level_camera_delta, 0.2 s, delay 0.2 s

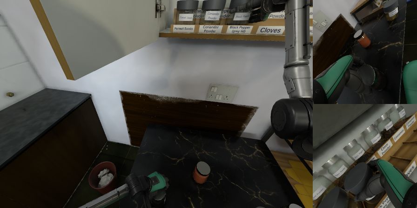R 358 -19 636, -44 26 86, 89 -1 46, 85, tips 15 -7 125, 21 93 126, 4 95 125, -13 95 122, -28 90 109. L 11 707 222, 0 100 0, -84 -1 -54, 69, tips 15 -2 126, 21 -86 126, 4 -86 125, -13 -83 122, -27 -85 109. Base. Head 0 36. Camera 1469, 0 59 81, 100 0 0

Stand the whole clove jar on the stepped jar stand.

R499499499500500501485t501545500i499473498m501485499r501491501l500500500 L500500500500500500482t502456493i499525497m501517497r500502500l500502500 B500500500
